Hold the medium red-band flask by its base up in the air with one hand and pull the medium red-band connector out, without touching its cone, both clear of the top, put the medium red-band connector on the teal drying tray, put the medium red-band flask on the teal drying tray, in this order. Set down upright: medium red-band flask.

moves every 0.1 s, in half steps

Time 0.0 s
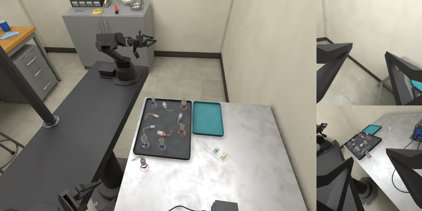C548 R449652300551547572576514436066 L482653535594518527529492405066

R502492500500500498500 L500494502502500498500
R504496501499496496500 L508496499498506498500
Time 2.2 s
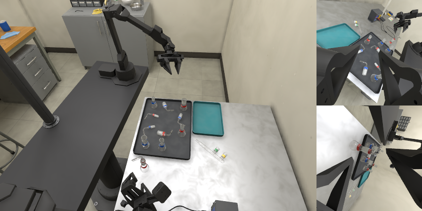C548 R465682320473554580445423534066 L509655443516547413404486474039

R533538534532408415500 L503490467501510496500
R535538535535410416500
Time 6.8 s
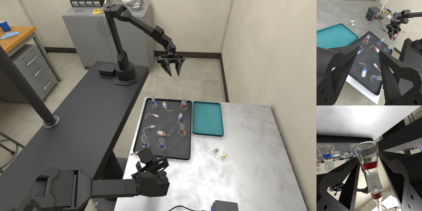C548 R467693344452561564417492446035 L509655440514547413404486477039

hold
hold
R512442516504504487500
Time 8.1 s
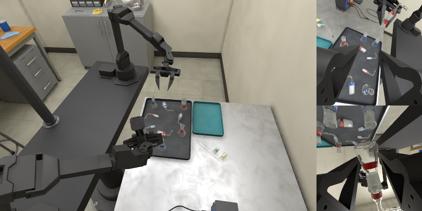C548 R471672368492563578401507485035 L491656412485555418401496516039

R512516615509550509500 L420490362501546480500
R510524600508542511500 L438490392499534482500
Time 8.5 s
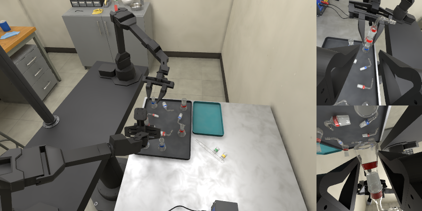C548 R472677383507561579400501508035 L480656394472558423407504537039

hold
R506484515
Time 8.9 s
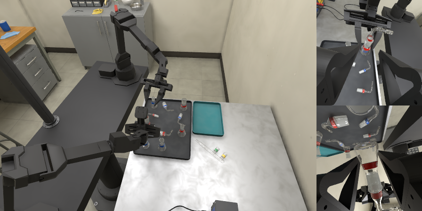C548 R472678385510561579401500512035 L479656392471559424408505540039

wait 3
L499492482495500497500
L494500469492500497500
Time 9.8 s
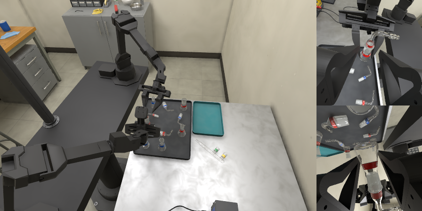C548 R472678385510561579401500513035 L476660384471556422408507539039

L487496453
L490492459
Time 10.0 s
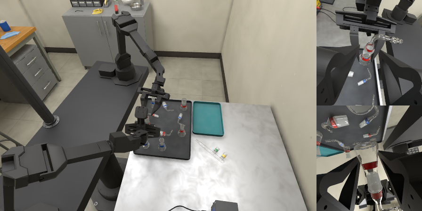C548 R472678385510561579401500513035 L474661381471556422409508540039

L494490471
hold
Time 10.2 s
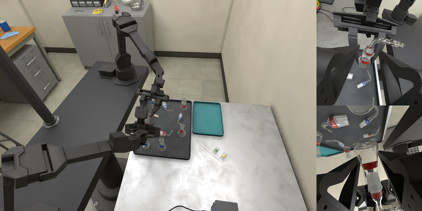C548 R472678385510561579401500513035 L474662379471556422409508540039

hold
L503484490
hold
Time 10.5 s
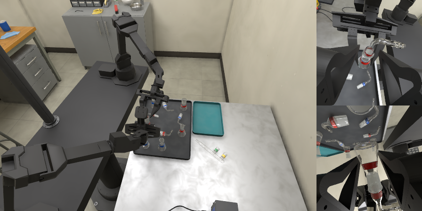C548 R472678385510561579401500513035 L474662379471556422409508540039

hold
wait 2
L503484492496498499461
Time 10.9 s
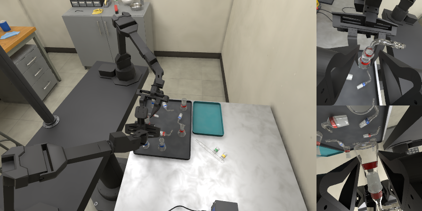C548 R472678385510561579401500513035 L474662379471556422409508540039

hold
hold
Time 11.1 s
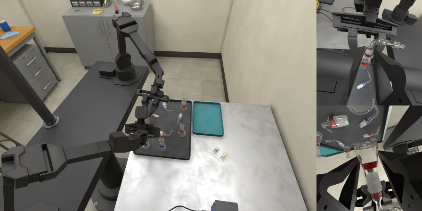C548 R472678385510561579401500513035 L474662379471556422408508539017

L501484494
L501472494493500497500
L497452496491500495500
L497436496491502495500
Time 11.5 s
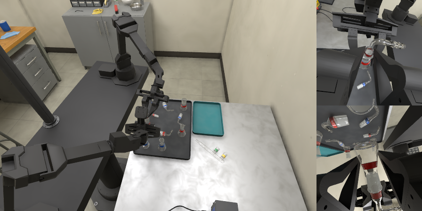C548 R472678385510561579401500513035 L474662379471556422408508539017

R503482508 L500424498
L502412498489500493500
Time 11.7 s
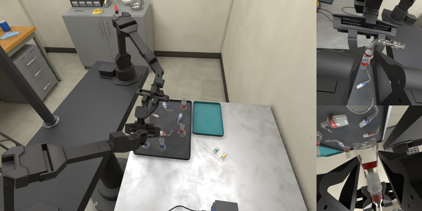C548 R472678386510561579401500513035 L474660379471556423409507540017

L504404497
L506408499
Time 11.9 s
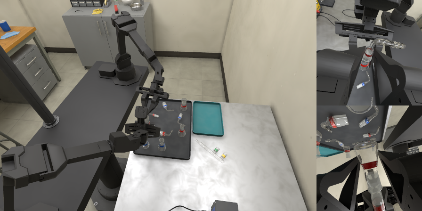C548 R472678386510561579401500513035 L474656379471555422408508539017

L504410501
L504418501
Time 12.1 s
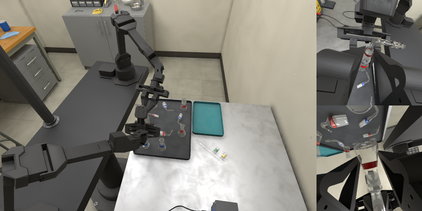C548 R472678386510561579401500513035 L474653379471555422408508539017

hold
hold
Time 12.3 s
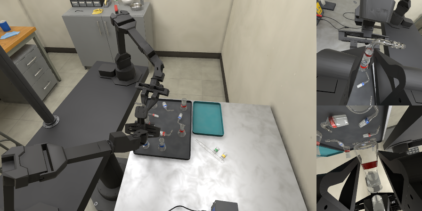C548 R472678386510561579401500513035 L474651379471555422408508539017

hold
hold
L506454515491500495500
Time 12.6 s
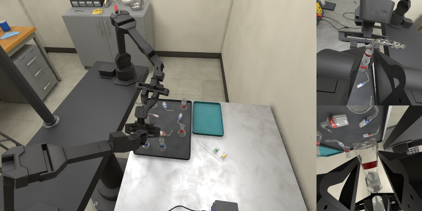C548 R472678386510561579401500513035 L474651379471555422409508540017

L515458532493500493500
L531464550495504482500
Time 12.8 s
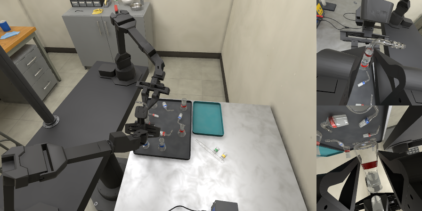C548 R472678386510561579401500513035 L475651380471555422409509540017

L551476559497508466500
L582504553502516441500
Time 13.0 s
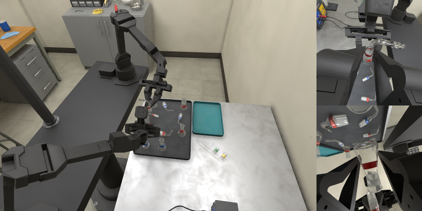C548 R472678386510561579401500513035 L479651385474558423411516542017

L611532543507524420500
L635546537511532406500
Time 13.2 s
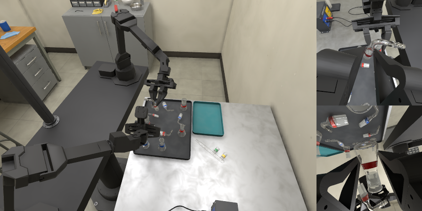C548 R472678386510561579401500513035 L487655389482565426420534549017

L650556535516538401500
L655558537520544400500
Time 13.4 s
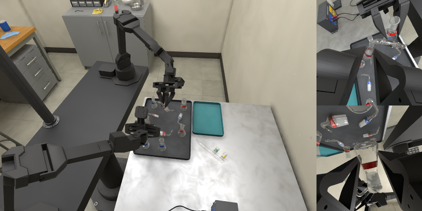C548 R472678386510561579401500513035 L495659391489570430432547557017

L653556537524548402500
L648556535529552405500
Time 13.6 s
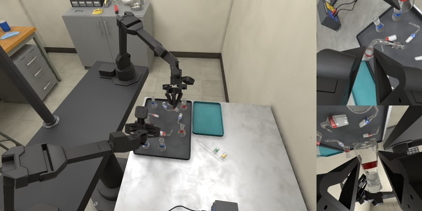C548 R472678386510561579401500513035 L509666395502577437461559571017

L648556535533556406500
L646556534538560410500
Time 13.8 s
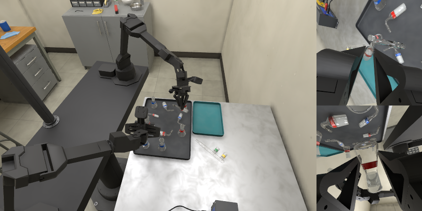C548 R472678386510561579401500513035 L519672398512582443488558581017

L646554532540562413500
L646552532545564417500
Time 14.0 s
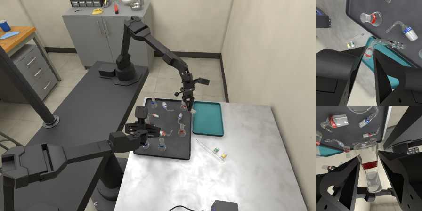C548 R472678386510561579401500513035 L530677401521584450515548587017

L644548530547566419500
L641544528548566425500
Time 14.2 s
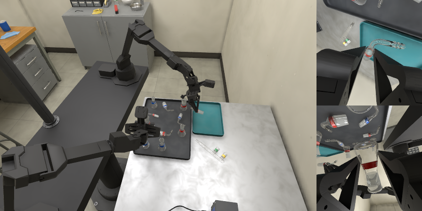C548 R472678386510561579401500513035 L540682403530585457539530587017

L633538526547562431500
L610526521537548444500
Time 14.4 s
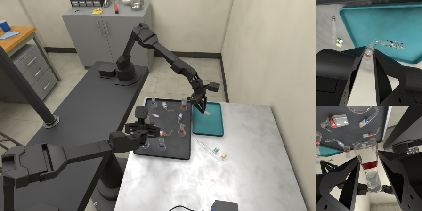C548 R472678386510561579401500513035 L550687405538585462558510581017

L583512514527534460500
L553498507514520474500
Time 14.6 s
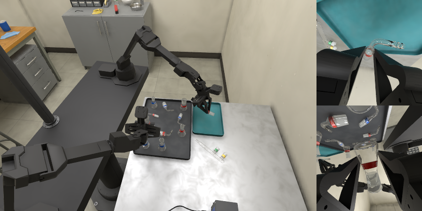C548 R472678386510561579401500513035 L554689407542584465564500577017

hold
hold
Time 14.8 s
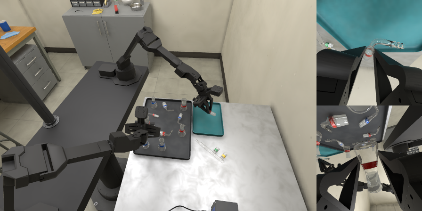C548 R472678386510561579401500513035 L556690407544583466567495574017

L514478496
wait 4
L510492501497500496500
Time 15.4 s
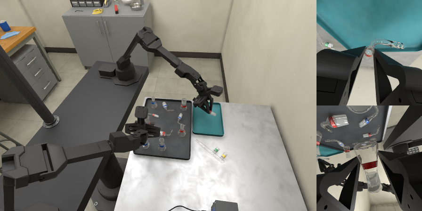C548 R472678386510561579401500513035 L557690407544583466567495574017

L509506505
L507524509498498498500
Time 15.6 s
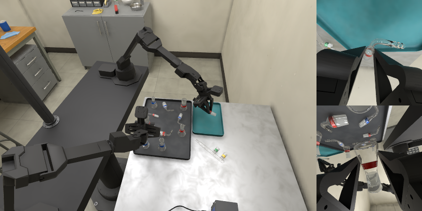C548 R472678386510561579401500513035 L557691407544583466567494574017

L506536511
L503538510
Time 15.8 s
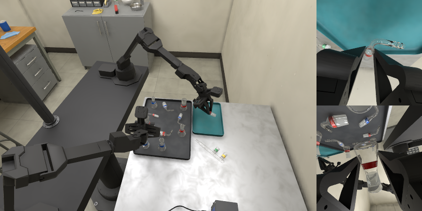C548 R472678386510561579401500513035 L557693408544583466567494574017

L503530506
L504520501
